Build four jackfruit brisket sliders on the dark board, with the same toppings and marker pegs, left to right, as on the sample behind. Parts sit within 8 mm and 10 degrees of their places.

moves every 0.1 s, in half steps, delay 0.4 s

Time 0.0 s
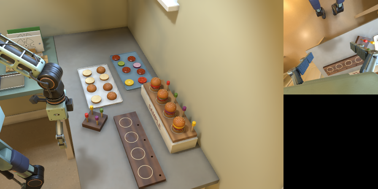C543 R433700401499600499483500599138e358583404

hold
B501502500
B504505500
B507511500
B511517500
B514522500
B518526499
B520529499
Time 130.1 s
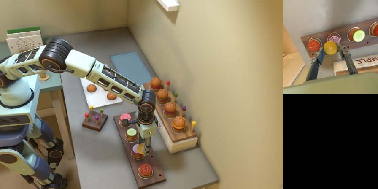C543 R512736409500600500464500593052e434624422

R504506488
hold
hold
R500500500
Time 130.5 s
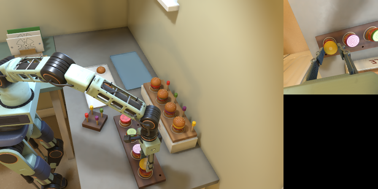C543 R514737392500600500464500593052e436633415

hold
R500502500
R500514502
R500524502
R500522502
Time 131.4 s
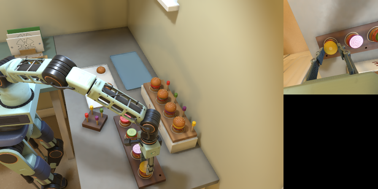C543 R515741392500600500464500593052e436635415

R500500500500500500517
hold
hold
hold
hold
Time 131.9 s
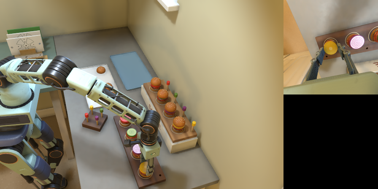C543 R515742392500600500464500593052e437636414

hold
R500492502
R498476502
R492466517
R482466544
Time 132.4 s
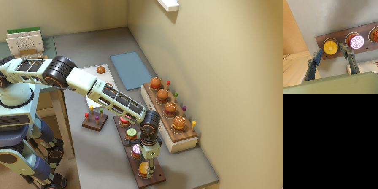C543 R515742392500600500464500593070e437636414

R472478573
R464490590e476444529
R459498598
R459502599
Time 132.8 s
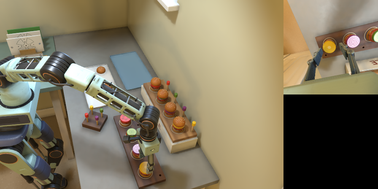C543 R513737394500600500464500593070e435632415

R459502601
R459504599
R459504599
R461504600
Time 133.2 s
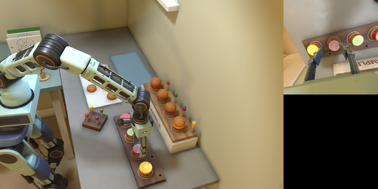C543 R506735414501600499464501593070e431620422

R461504600
R459504601
R459502599
R461502600
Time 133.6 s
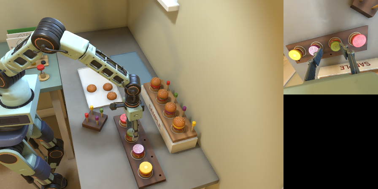C543 R496736439500600499464501593070e427609435

R461504600
R459504601502500500500
R459504601e495492542
R461502598
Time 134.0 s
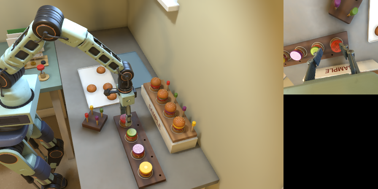C543 R489736458500600499464501593070e425606443

R461504600
R460504602
R459508601
R461512596
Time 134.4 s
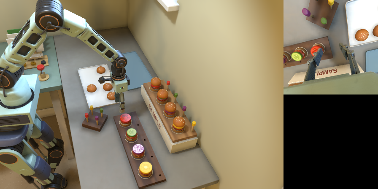C543 R480737480500600499464501593070e424603454

R467522582
R476532559
R488530533
R496518514
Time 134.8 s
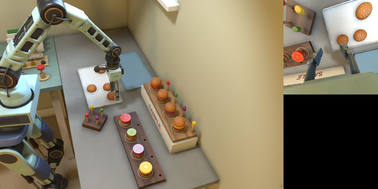C543 R472738502500600499464501593070e423603465

R500506502502500500500
hold
hold
hold
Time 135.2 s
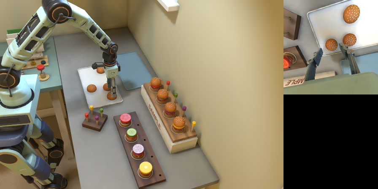C543 R467744513500600499464501593070e425606475

R500510500
R500522500
R500536502
R500540502
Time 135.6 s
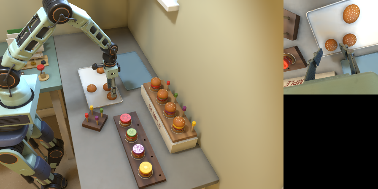C543 R467745513500600500464500593070e425606475

R502530500
R502516498
R500506500
hold
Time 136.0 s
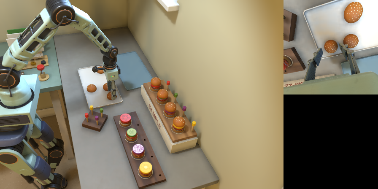C543 R467750513500600500464500593070e427609476

hold
hold
R500500500500500500478
hold
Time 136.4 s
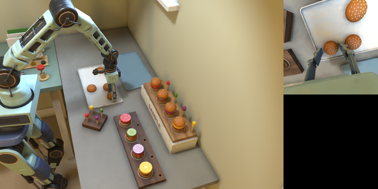C543 R467754513500600500464500593070e429612477

hold
hold
hold
hold
R500492498
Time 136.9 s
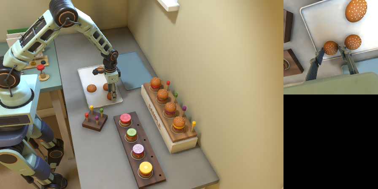C543 R467754513500600500464500593056e429612477

R501478496
R506464483
R517452460
R528450437
